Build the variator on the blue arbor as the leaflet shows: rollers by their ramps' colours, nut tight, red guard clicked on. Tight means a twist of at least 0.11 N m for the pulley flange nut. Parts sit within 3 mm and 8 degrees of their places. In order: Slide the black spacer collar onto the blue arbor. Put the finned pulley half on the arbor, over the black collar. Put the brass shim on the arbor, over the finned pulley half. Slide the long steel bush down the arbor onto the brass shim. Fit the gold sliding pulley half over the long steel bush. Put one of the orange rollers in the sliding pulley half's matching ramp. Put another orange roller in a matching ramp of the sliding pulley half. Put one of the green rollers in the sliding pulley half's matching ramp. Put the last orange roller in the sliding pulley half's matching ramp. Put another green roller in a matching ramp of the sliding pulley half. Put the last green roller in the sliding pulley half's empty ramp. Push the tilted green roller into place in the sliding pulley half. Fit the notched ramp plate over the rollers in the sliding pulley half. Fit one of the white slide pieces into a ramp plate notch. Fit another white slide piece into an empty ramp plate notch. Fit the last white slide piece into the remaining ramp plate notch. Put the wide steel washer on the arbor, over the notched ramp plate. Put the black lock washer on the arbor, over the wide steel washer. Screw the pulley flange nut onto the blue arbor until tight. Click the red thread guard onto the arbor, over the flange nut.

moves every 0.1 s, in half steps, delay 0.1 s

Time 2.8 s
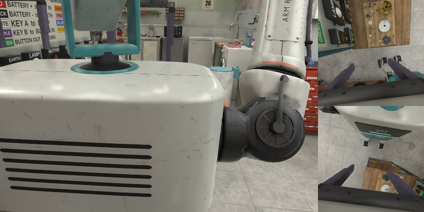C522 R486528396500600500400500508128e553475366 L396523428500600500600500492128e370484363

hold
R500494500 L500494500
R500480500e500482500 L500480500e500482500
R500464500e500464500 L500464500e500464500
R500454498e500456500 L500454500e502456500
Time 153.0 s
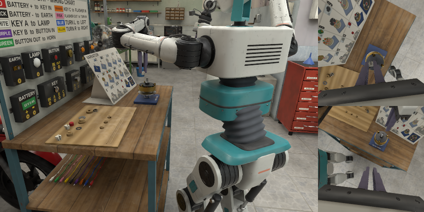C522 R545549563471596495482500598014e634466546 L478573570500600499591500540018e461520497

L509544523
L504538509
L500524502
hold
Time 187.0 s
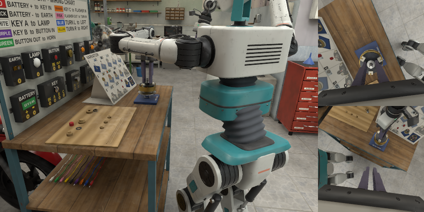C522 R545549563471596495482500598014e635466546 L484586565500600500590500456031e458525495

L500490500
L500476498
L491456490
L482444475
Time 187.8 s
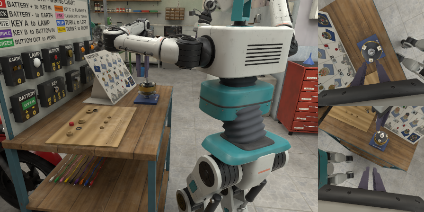C522 R545549563471596495482500598014e635466546 L476577555499600501590501456035e453522484

L442524417
L442524417
L442524417
L442526417
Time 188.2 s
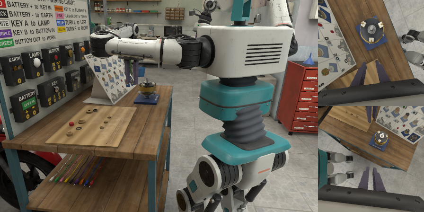C522 R545549563471596495482500598014e635466546 L461582534500600501590501456035e445526458

L442526417
L442524417
L444524416
L444526416
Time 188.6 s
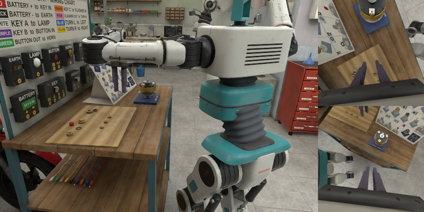C522 R545549563471596495482500598014e635466546 L450587518500600501590501456035e445528443

L442526417
L440524417
L442524417
L442524417
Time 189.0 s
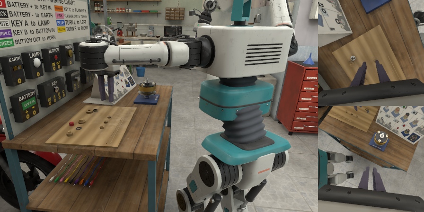C522 R545549563471596495482500598014e635466546 L437593500500600500590500456035e449528425

L442526417
L442526419e524502451
L451522427e520504463
L457520438e516502472
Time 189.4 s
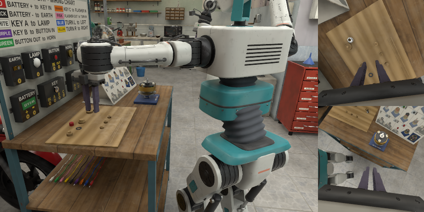C522 R545549563471596495482500598014e635467546 L424598482500600500590500456035e455528413

L461524445e512498479
L464528451e509500484
L478528468
L493526487
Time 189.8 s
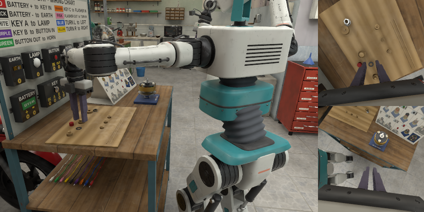C522 R545548563471596495482500598014e635466546 L416604469500600500590500456035e458528408

L500518498
hold
hold
hold
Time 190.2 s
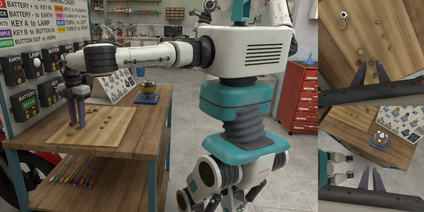C522 R545549563471596495482500598014e635466546 L415608468500600500590500456035e458528407

L500506500
L500514500
L500518500
L500516500
L500510500
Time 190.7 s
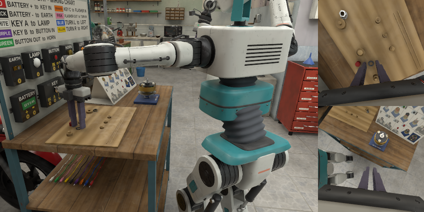C522 R545549563471596495482500598014e635466546 L415610468500600500590500456035e458528408

hold
L500500500500500500484
hold
hold
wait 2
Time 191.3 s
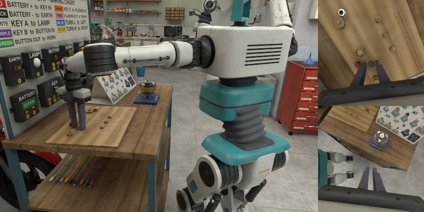C522 R545549563471596495482500598014e635466546 L415611468500600500590500456035e458528408

hold
hold
L500488500
L503476503
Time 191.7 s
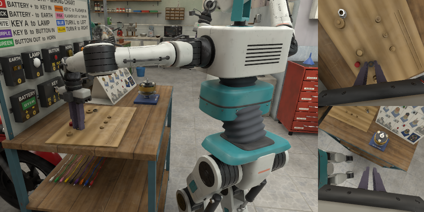C522 R545549563471596495482500598014e635466546 L415611467500600500590500456023e458528408

L515462521
L530456542
L543458562
L552466576
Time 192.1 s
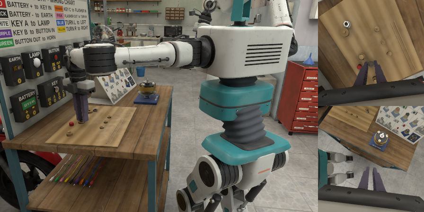C522 R545549563471596495482500598014e635466546 L419602474499600500590501456023e457528408

L556472582
L556474584
L558474583
L558474581
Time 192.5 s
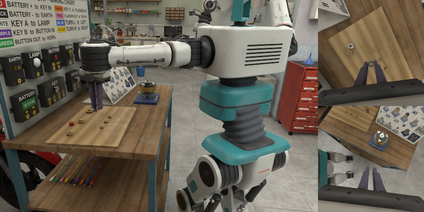C522 R545549563471596495482500598014e635466546 L431596492499600500590501456023e452528418

L558474581
L558476583
Re498500500 L558476583e481492580
L558474583
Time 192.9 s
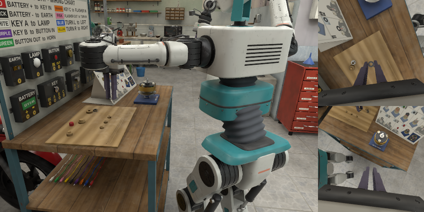C522 R545549563471596495482500598014e635466546 L444590510499600500590500456023e447529433

L556472582
L558476581
L556476584
L556474584
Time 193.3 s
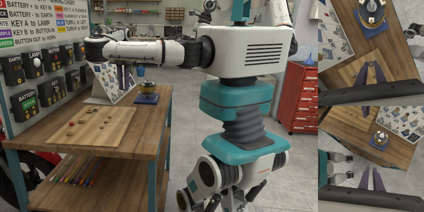C522 R545549563471596495482500598014e635466546 L457585528500600499590500456023e445527452

L558474581e514484589
L558474581e520482586
L556476582e525484584
L553476578e531484581
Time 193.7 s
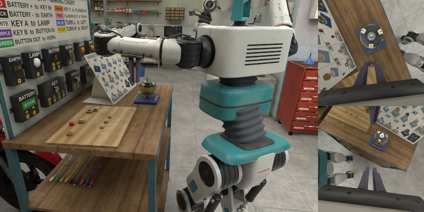C522 R545549563471596495482499598014e634466546 L470579546500600499590500456023e448524473

L546480567e533484571
L540486557
L534492550
L531500544
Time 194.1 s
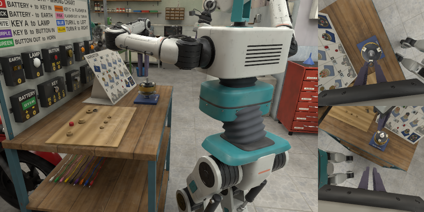C522 R545549563471596495482500598014e635467546 L480575560500600499590500456023e455520489

L521512528
L509520512
L501514504
hold
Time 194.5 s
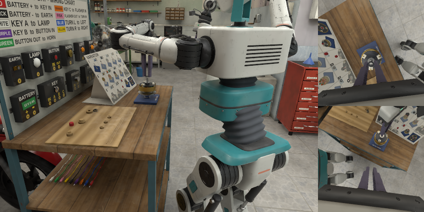C522 R545549563471596495482500598014e635467546 L483578565500600500590500456023e459521495

hold
L500502498
L500506498
L500510500
L500512502
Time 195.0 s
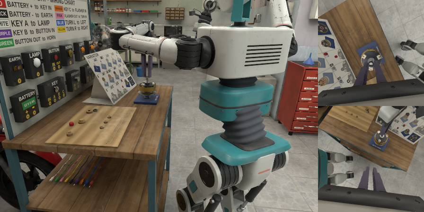C522 R545549563471596495482500598014e635467546 L483578565500600500590500456023e459522495

L500512500
L500512500
L500510500
L500510500
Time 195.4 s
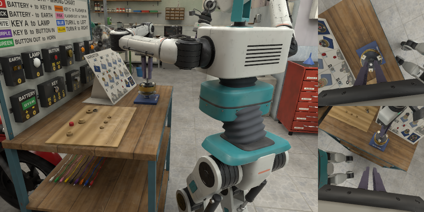C522 R545549563471596495482500598014e635467546 L483581565500600500590500456023e459523495

L500512500
L500512500
L500512500
L500512500
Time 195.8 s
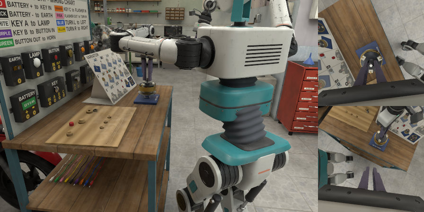C522 R545549563471596495482500598014e635467546 L484583565500600500590500456023e459524495

L500512500
hold
L500502500
hold
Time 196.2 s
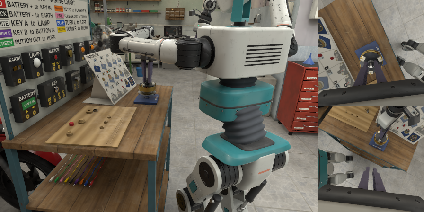C522 R545549563471596495482500598014e635467546 L484585565500600500590500456023e459525495

hold
L500500500500500500510
L500500500500500500508
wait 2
L500498500
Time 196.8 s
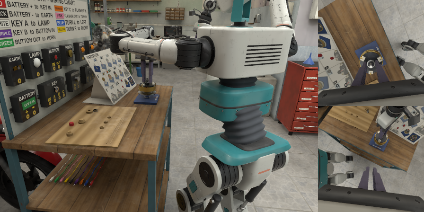C522 R545549563471596495482500598014e635467546 L484585565500600500590500456031e459525495

L500486500
L498470498
L485452487
L465448473500494500491e483474469
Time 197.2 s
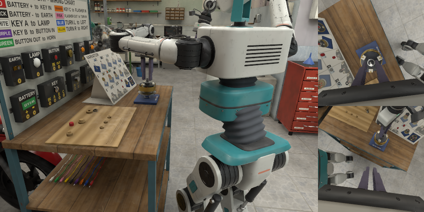C522 R545549563471596495482500598014e635467546 L483581565500600500590500456031e459524495

L443472456500472500500e472482451
L427506443500448498500
L425526443500432498500
L431530448498426500500
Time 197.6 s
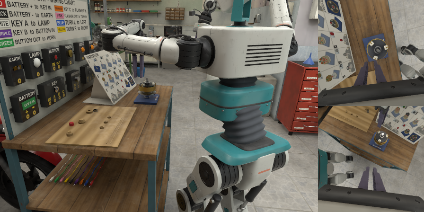C522 R545549563471596495482500598014e635467546 L470577555500600501598500482022e453521484

L437528451498424500500
L442528454500424500500
L445526457500424500500e486506450
L447524459498424500500e490504455
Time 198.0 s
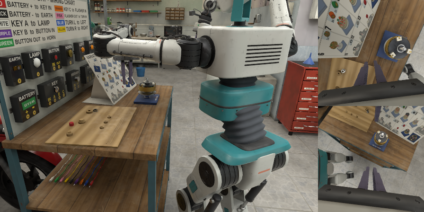C522 R545549563471596495482500598014e635466546 L455584543500600500589500546022e447525468

L447524459498424500500e492504455
L447526459500424500500
L445526457500424500500
L443526456500424500500
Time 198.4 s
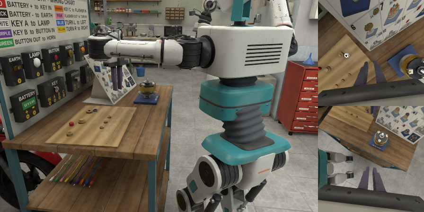C522 R545549563471596495482500598014e635466546 L444589535500600500555500583022e445526461

L440526454500422500500
L440528452500424500500
L440530452500432500500
L440532454500442500500
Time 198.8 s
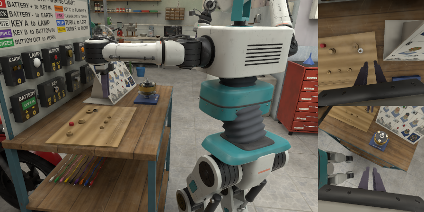C522 R545549563471596495482500598014e635466546 L431595525501600500500500600022e445529452

L446534459500458502500
L455534465498474502500
L473532480498488500500
L490528492500496500500
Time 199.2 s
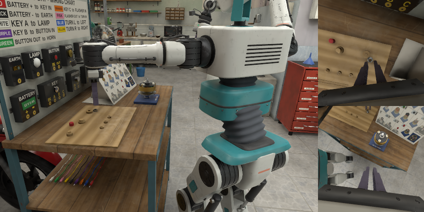C522 R545549563471596495482500598014e635466546 L420603517500600500472500596022e445531446

L498516498
hold
hold
L500500502
L502508502
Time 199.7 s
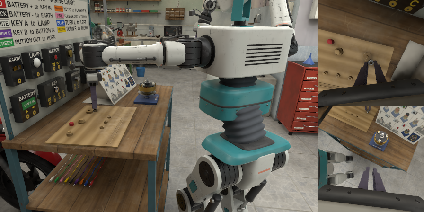C522 R545549563471596495482500598014e635466546 L420606516500600500472500596022e445531446

L502518500500498500500
L500522500
L500520500
L500512500
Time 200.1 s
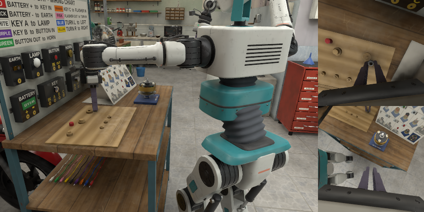C522 R545549563471596495482500598014e635466546 L420609516500600500471500596022e445532446

hold
hold
L500500500500500500487
hold
hold
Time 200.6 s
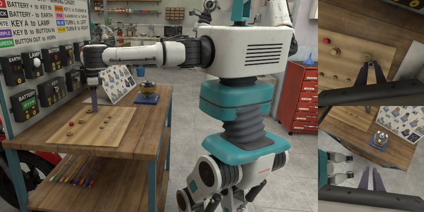C522 R545549563471596495482500598014e635466546 L420610516500600500471500596022e445533446

hold
L500498500
L500486500
L505472503e499484496
L522456517e499484506
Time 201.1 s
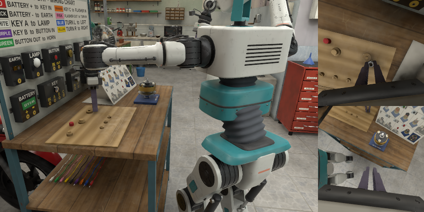C522 R545549563471596495482500598014e635466546 L420609516500600500471500596018e445532446

L545446535500498500500e498488519
L565450551498494500500
L575454559500492500500
L580458562500490498500
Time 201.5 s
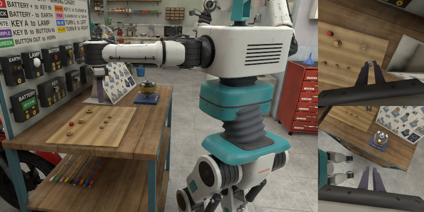C522 R545549563471596495482500598014e635466546 L429599523500600500469500595018e445529450

L580460564500488498500
Re502500500 L580462564500486500500e506484562
L582462563500486500500e510478561
L582460563500486500500e514484569
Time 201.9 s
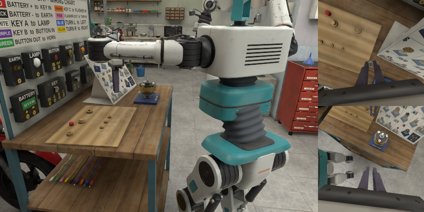C522 R545549563471596495482500598014e634466546 L446590537500600500460500592018e446527462

L580460564500486498500e518488572
L580464564502486498500e522484571
L580464562502488500500e529478571
L573464557502490500500
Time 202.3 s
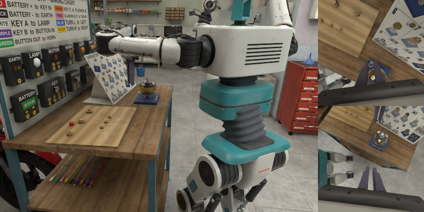C522 R545549563471596495482500598014e634466546 L464581550500600500450501587018e450523478

L565470551500492500500
L555480545500494500500
L547490536
L530504524
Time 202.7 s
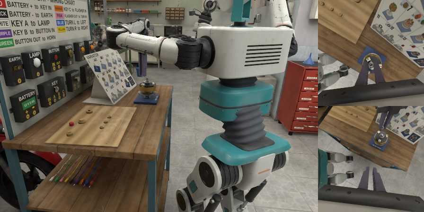C522 R545549563471596495482500598014e635467546 L479575562500600499445500583018e457520491

L515518511
hold
L500506500
hold
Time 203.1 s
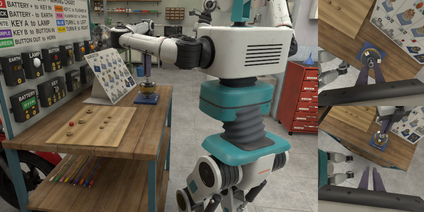C522 R545549563471596495482500598014e635467546 L483577565500600500445500583018e459520495

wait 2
L500502500
L500506500
L500508500
L500510498
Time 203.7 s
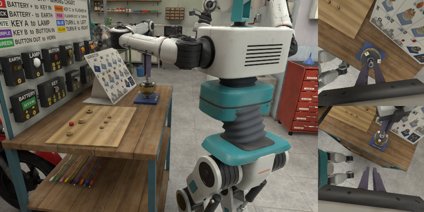C522 R545549563471596495482500598014e635467546 L483578565500600500445500583018e459521495

L500510498
L500510500
L500510502
L500510500
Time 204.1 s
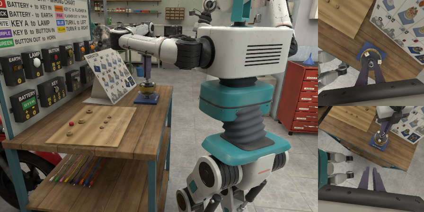C522 R545549563471596495482500598014e635467546 L483580565500600500445500583018e459522495

L500510500
L500510500
L500508500
L500506500
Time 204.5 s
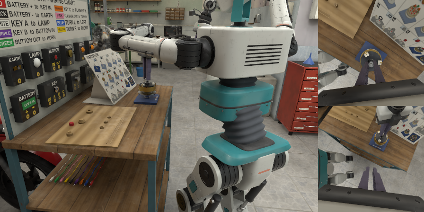C522 R545549563471596495482500598014e635467546 L483582565500600500445500583018e459523495

L500504500
hold
hold
L500504500500520500500
L500504500500546500500
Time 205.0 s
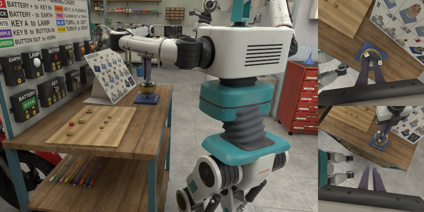C522 R545549563471596495482500598014e635467546 L483582565500600500446500584018e459523495

L500504500500576500500e500496500
L500504500500598500500
L500504500500608500500
L500504500500610500500
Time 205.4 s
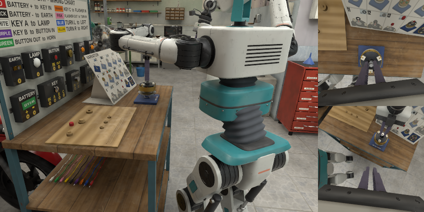C522 R545549563471596495482500598014e635467546 L483582565500600500504500600018e459523495

L500504500500610500500e500500502
L500504500500610500500
L500504500500612500500
L500504500500612500500
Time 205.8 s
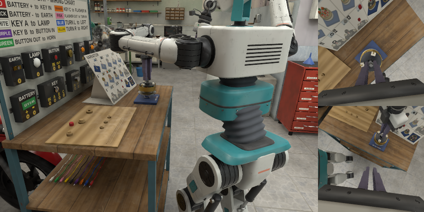C522 R545549563471596495482500598014e635466546 L483582565500600500577500564018e458523495

L500504500500610500500e500498500
L500504500500610500500
L500504500500610500500
L500502498500610500500
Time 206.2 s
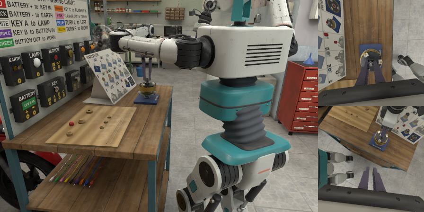C522 R545549563471596495482500598014e635466546 L483582565500600500599500486018e458524495

L500502498500610500500e500498502
L500502500500610500500
L500502500500610500500
L500502500500610500500
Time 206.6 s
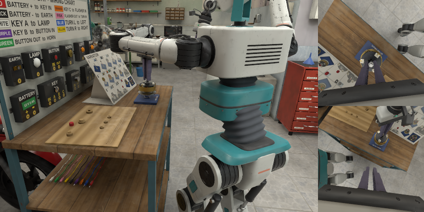C522 R545549563471596495482500598014e635466546 L484583565500600500556500417018e458524495

L500502500500610500500e500498500
L500502500500610500500
L500502500500610500500
L500502500500610500500
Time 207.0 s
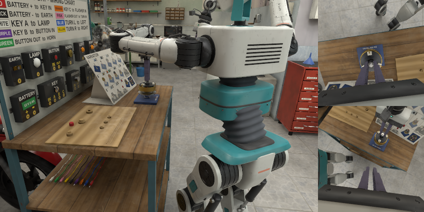C522 R545549563471596495482500598014e635466546 L484583565500600500476500403018e459524495

L500502500500610500500e500496498
L500502500500608500500
L500502500500608500500
L500502500500606500500
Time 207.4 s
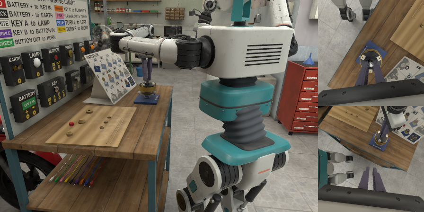C522 R545549563471596495482500598014e635466546 L484583565500600500413500452018e459524495

L500502500500586500500
L500502500500560500510
L500500500500532500508
hold
